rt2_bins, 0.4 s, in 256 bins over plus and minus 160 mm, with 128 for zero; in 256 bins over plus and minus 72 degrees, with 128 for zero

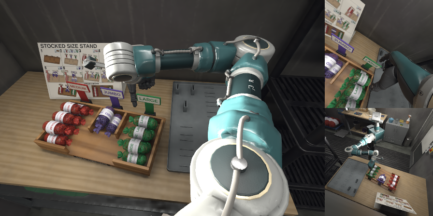R 409 -372 1080, 0 -1 -100, 36 -93 1, 58, tips 16 -3 125, 15 96 126, 6 43 74, -10 40 66, -22 39 60. Base. Head -55 48. Camera 97 -70 1478, 38 -55 -75, -82 -57 0

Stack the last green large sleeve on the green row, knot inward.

1 128 128 128 128 128 128 99 128 128 128 128 128 128 128 128 128 128 128 128 128 128 128 128 128 128 128 128
